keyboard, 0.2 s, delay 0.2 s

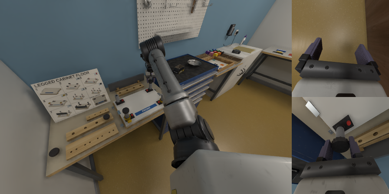R 44 512 745, 0 100 0, -99 0 -12, 46. L 53 1099 -448, 27 84 -46, -96 19 -23, 94. Base. Head -85 44. Camera 1491, 0 69 72, 100 0 0

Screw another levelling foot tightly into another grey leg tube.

R> z15
